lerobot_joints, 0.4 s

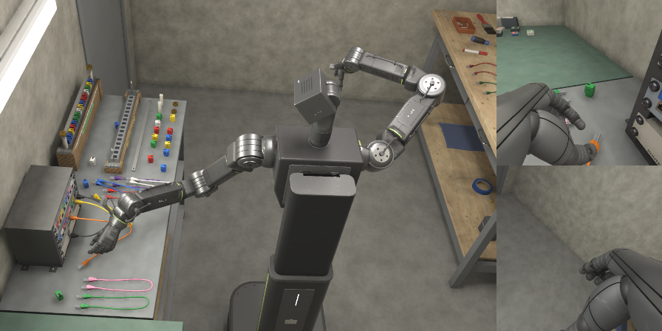R joints 127 44 -112 108 82 -69 65, 545 -159 354, 0 0 -100, 100 0 0, 81, tips 13 -10 103, 18 89 104, 3 90 105, -11 90 102, -24 88 86. L joints 21 25 117 95 -41 -52 68, -101 734 80, 1 67 -74, 100 -3 -1, 10, tips 13 -23 104, 13 -56 105, 5 -35 60, -8 -34 55, -18 -33 49. Torso joints 812. Base. Camera -1159 343 1588, 70 -7 -71, -2 -100 8
{"right_j1.pos": 126.5, "right_j2.pos": 44.3, "right_j3.pos": -112.4, "right_j4.pos": 107.9, "right_j5.pos": 82.4, "right_j6.pos": -68.6, "right_j7.pos": 65.1, "right_grip.pos": 100, "right_thumb_x.pos": 12.5, "right_thumb_y.pos": -10.3, "right_thumb_z.pos": 103.3, "right_index_x.pos": 17.8, "right_index_y.pos": 89.0, "right_index_z.pos": 104.3, "right_middle_x.pos": 3.3, "right_middle_y.pos": 89.6, "right_middle_z.pos": 105.3, "right_ring_x.pos": -10.6, "right_ring_y.pos": 89.9, "right_ring_z.pos": 102.2, "right_little_x.pos": -23.7, "right_little_y.pos": 87.8, "right_little_z.pos": 85.8, "left_j1.pos": 20.7, "left_j2.pos": 25.3, "left_j3.pos": 116.6, "left_j4.pos": 94.7, "left_j5.pos": -41.1, "left_j6.pos": -52.5, "left_j7.pos": 68.2, "left_grip.pos": 12, "left_thumb_x.pos": 12.5, "left_thumb_y.pos": -23.2, "left_thumb_z.pos": 104.1, "left_index_x.pos": 12.7, "left_index_y.pos": -56.1, "left_index_z.pos": 105.4, "left_middle_x.pos": 5.2, "left_middle_y.pos": -35.1, "left_middle_z.pos": 60.1, "left_ring_x.pos": -8.5, "left_ring_y.pos": -33.8, "left_ring_z.pos": 54.6, "left_little_x.pos": -17.9, "left_little_y.pos": -32.9, "left_little_z.pos": 49.4, "t1.pos": 811.8, "forward.pos": 0.0, "left.pos": 0.0, "turn_left.pos": 0.0}

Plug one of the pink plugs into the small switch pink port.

{"right_j1.pos": 126.4, "right_j2.pos": 44.2, "right_j3.pos": -112.4, "right_j4.pos": 107.8, "right_j5.pos": 82.2, "right_j6.pos": -68.5, "right_j7.pos": 65.2, "right_grip.pos": 100, "right_thumb_x.pos": 12.5, "right_thumb_y.pos": -10.3, "right_thumb_z.pos": 103.3, "right_index_x.pos": 17.8, "right_index_y.pos": 89.0, "right_index_z.pos": 104.3, "right_middle_x.pos": 3.3, "right_middle_y.pos": 89.6, "right_middle_z.pos": 105.3, "right_ring_x.pos": -10.6, "right_ring_y.pos": 89.9, "right_ring_z.pos": 102.2, "right_little_x.pos": -23.7, "right_little_y.pos": 87.8, "right_little_z.pos": 85.8, "left_j1.pos": 10.8, "left_j2.pos": 20.4, "left_j3.pos": 127.1, "left_j4.pos": 93.9, "left_j5.pos": -25.9, "left_j6.pos": -49.0, "left_j7.pos": 62.3, "left_grip.pos": 13, "left_thumb_x.pos": 12.4, "left_thumb_y.pos": -23.1, "left_thumb_z.pos": 104.2, "left_index_x.pos": 12.3, "left_index_y.pos": -56.0, "left_index_z.pos": 105.4, "left_middle_x.pos": 5.2, "left_middle_y.pos": -36.3, "left_middle_z.pos": 61.5, "left_ring_x.pos": -8.5, "left_ring_y.pos": -33.8, "left_ring_z.pos": 55.3, "left_little_x.pos": -17.4, "left_little_y.pos": -33.1, "left_little_z.pos": 49.1, "t1.pos": 812.4, "forward.pos": 0.0, "left.pos": 0.0, "turn_left.pos": 0.0}
